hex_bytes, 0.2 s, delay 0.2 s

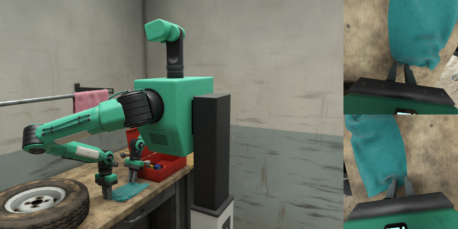R -240 640 1449, -15 96 -25, -84 1 54, 20. L -335 641 1260, 4 100 -6, 85 -6 -52, 21. Base. Camera 656, 0 17 98, 100 2 0

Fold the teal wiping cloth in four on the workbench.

80B8038028137EF805E73801819804800800800E70800800800
